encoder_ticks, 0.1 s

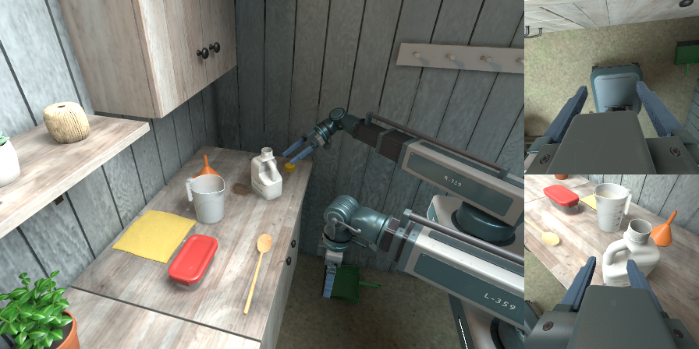R joints 41 72 86 58 -80 -85, 633 -413 1043, 67 52 -53, 62 -79 2, 50. L joints -23 4 4 0 -90 23, 428 14 931, 0 1 -100, 0 -100 -1, 80. Torso joints 680. Camera 458 583 1632, 23 -80 -55, -96 -27 0
2513,72,86,2706,1136,1081,50,1791,4,4,2044,1023,2305,80,680

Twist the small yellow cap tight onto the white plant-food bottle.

2508,79,92,2585,1115,1009,68,1791,4,4,2044,1023,2305,80,680
